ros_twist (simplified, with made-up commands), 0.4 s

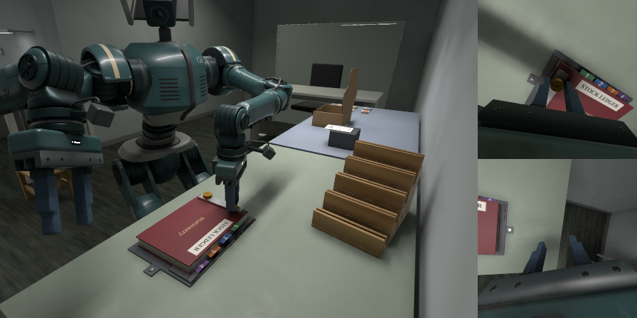R 467 -446 184, 40 -20 -90, 51 -77 39, 46. L 447 -107 56, 1 1 -100, 50 -87 0, 28. Base. Camera 849 -502 410, -64 66 -39, 72 70 1

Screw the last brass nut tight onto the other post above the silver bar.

right_twist: {linear: {x: 0.000, y: 0.000, z: 0.000}, angular: {x: 0.00, y: 0.00, z: 0.00}}
right_gripper: {position: 0.046}
left_twist: {linear: {x: 0.000, y: 0.001, z: 0.000}, angular: {x: 0.03, y: 0.00, z: -2.08}}
left_gripper: {position: 0.020}
cmd_vel: {linear: {x: 0.000, y: 0.000}, angular: {z: 0.000}}
